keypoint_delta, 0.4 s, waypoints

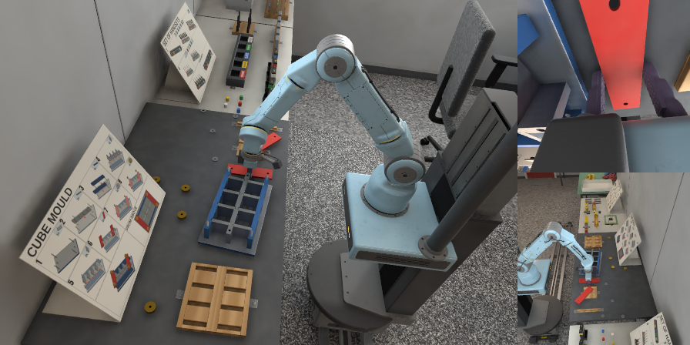R 56 915 882, 0 100 -1, 10 1 99, 43. Base. Camera 928, 7 71 70, 100 -10 0

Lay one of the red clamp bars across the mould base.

R495398468499501508500501488
